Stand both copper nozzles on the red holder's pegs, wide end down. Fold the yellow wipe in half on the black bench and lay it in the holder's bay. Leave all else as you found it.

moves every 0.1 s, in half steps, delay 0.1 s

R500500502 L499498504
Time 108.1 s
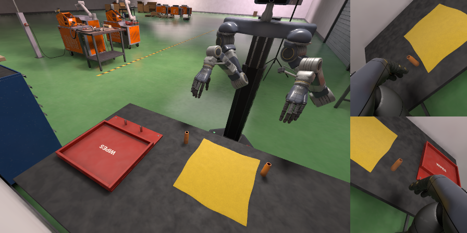C537 R548613467500600500442500418096t515488623i521606624m504606625r487607622l472604602e616611507 L638609409500600500558500582096t515512623i521394624m504394625r487393622l472396602e711607447

R500494502 L500492502
R499480504e498480498 L500478502e498480498
R499462504e498464500 L500464502e500464500
R499452504e498454498 L499452504e498454498
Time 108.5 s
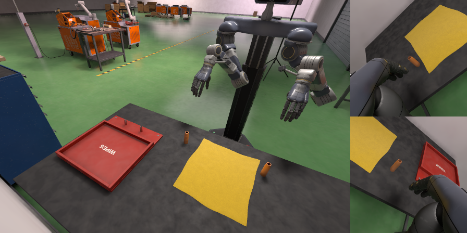C537 R548610467500600500442500418096t515488623i521606624m504606625r487607622l472604602e616609506 L638606408500600500558500582096t515512623i521394624m504394625r487393622l472396602e711605446

R499450504e499452494 L499448504e497454493
R500454502e499456496 L499452504e499456496
R500464502e500462502 L500464502e500462502
R500478502e502474511 L500478502e503474509
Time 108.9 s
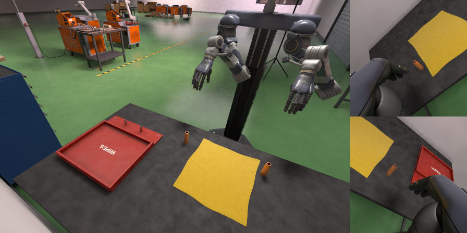C537 R548600467500600500442500418096t515488623i521606624m504606625r487607622l472604602e615599505 L638595409500600500558500582096t515512623i521394624m504394625r487393622l472396602e711595446

hold
R499500504
hold
hold
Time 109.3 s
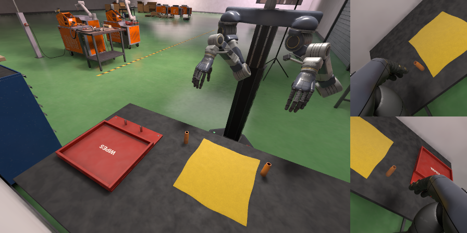C537 R548598467500600500443500418096t515488623i521606624m504606625r487607622l472604602e616596507 L638594409500600500558500582096t515512623i521394624m504394625r487393622l472396602e711591447

L499498504
B502498500
B508494502
B517487504
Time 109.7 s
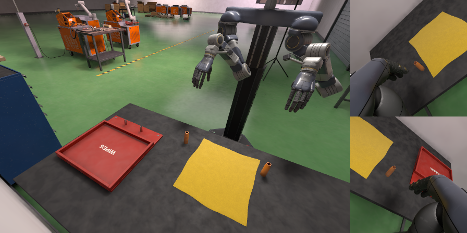C537 R547598466500600500442500418096t515488623i521606624m504606625r487607622l472604602e615596507 L637594409500600500558500582096t515512623i521394624m504394625r487393622l472396602e711591447

B526480506
B533474507
B539469508
B545465510
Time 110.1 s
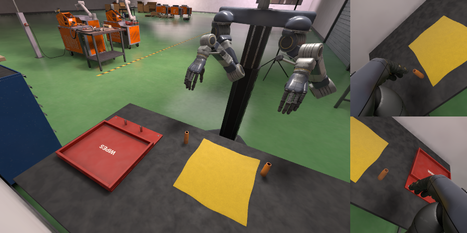C537 R534598460500600500444500417096t515488623i521606624m504606625r487607622l472604602e603596502 L625594404500600500556500583096t515512623i521394624m504394625r487393622l472396602e700591444

B549462511
B551461511
B551460511
B550461511
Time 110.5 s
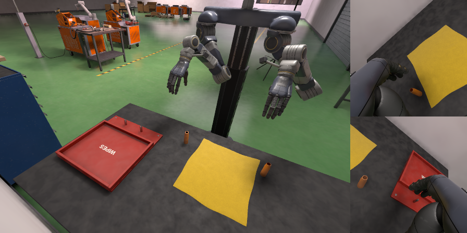C537 R510598448500600500447500415096t515488623i521606624m504606625r487607622l472604602e579596493 L603594395500600500553500585096t515512623i521394624m504394625r487393622l472396602e677591438

B548463511
B544466510
B539469508
B532474507
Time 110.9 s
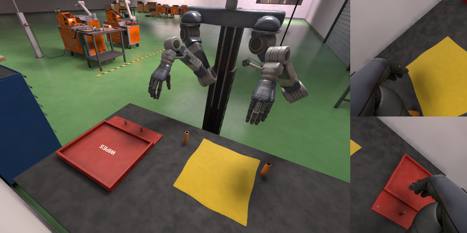C537 R488598436500600500450500414096t515488623i521606624m504606625r487607622l472604602e555596483 L582594386500600500550500586096t515512623i521394624m504394625r487393622l472396602e655591431

B525481506
B517487504
B508494501
hold
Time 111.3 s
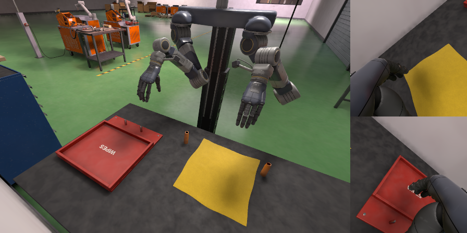C537 R477598430500600500451500413096t515488623i521606624m504606625r487607622l472604602e542596477 L573594381500600500549499587096t515512623i521394624m504394625r487393622l472396602e643591427

hold
hold
hold
hold
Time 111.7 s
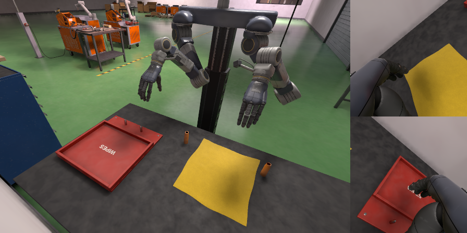C537 R479598430500600500451500413096t515488623i521606624m504606625r487607622l472604602e542596477 L574594381500600500549500587096t515512623i521394624m504394625r487393622l472396602e643591427

hold
hold
hold
hold
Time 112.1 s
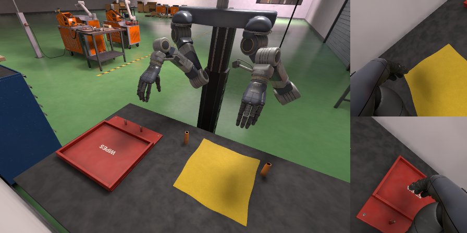C537 R478598430500600500451500413096t515488623i521606624m504606625r487607622l472604602e542596476 L573594381500600500549500587096t515512623i521394624m504394625r487393622l472396602e643591426

hold
L497500495
L494506477500498500500e508482489
L493512452500494500500e517464480
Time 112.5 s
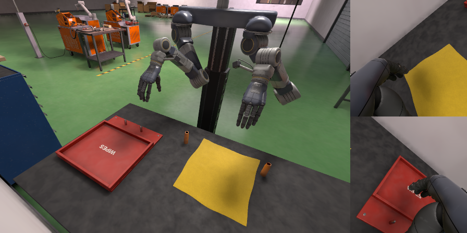C537 R478598430500600500451500413096t515488623i521606624m504606625r487607622l472604602e542596476 L573594380500600500549500587096t515512623i521394624m504394625r487393622l472396602e643591426

L498514439500492500500e520456479
L502512450500494500500e515464482
L502506474498496500500e508482491
Le502494498
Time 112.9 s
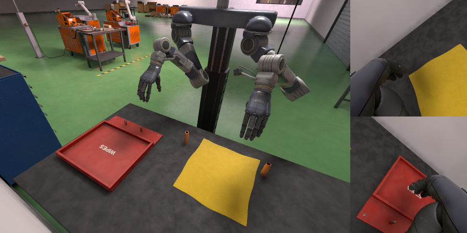C537 R478598430500600500451500413096t515488623i521606624m504606625r487607622l472604602e542596476 L573597368500600501545499589096t515512623i521394624m504394625r487393622l472396602e646583422

hold
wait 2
L500498502
hold
L499496504
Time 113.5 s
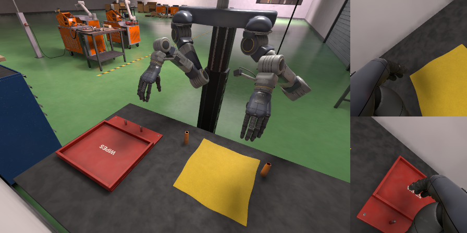C537 R478598430500600500451500413096t515488623i521606624m504606625r487607622l472604602e542596476 L573597368500600500545500590096t515512623i521394624m504394625r487393622l472396602e647582422

hold
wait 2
R500498502
R498494498498500500500
R497486493496500501500e491500494
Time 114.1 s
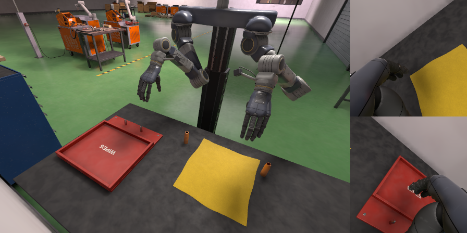C537 R478598430500600500451500413096t515488623i521606624m504606625r487607622l472604602e542596476 L573597368500600500545500590096t515512623i521394624m504394625r487393622l472396602e647582422

R496478487491500503500e485504494
R495470479489502502500e481504493
R494462473486502502500e475502490
R495456471483500503500e471502489 L497498504
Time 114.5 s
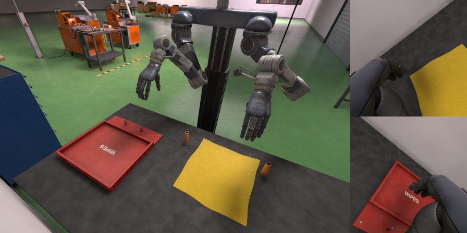C537 R477594426499600495450495413096t515488623i521606624m504606625r487607622l472604602e539596475 L573597368500600500545500590096t515512623i521394624m504394625r487393622l472396602e647582422

R497450467483500505500e467502489
R500446464481500505500e461502490
R502442464481498505500e455502489
R506442464481496505500e451502490
